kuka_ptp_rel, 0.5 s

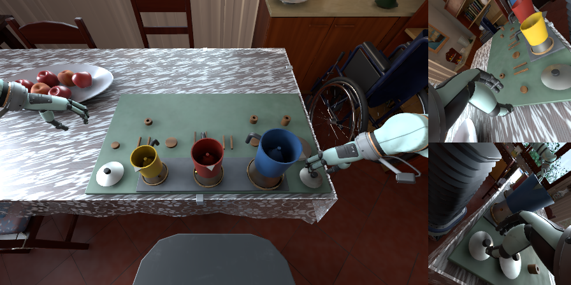R joints 27 93 -40 120 -77 55 98, 354 -297 842, 0 0 -100, 8 100 0, 38, tips 13 14 105, 18 65 106, 3 65 105. L joints 23 79 -11 96 130 -81 -27, 466 394 907, -1 0 -100, -51 86 0, 38, tips 13 -14 104, 17 -65 105, 3 -64 105. Torso joints 212. Head 0 49. Camera 152 0 1319, 52 0 -85, 0 -100 0

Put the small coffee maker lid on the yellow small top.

R: PTP_REL {A1 -0.72, A2 -3.59, A3 -2.39, A4 -2.26, A5 -2.98, A6 -1.41, A7 -0.42}
R: GRIP(24.8)
R: SET_thumb({thumb_x 0.1, thumb_y 7.8, thumb_z -1.0})
R: SET_index({index_x 0.0, index_y -8.4, index_z -1.0})
R: SET_middle({middle_x -0.2, middle_y -4.7, middle_z -0.7})
L: GRIP(38.4)
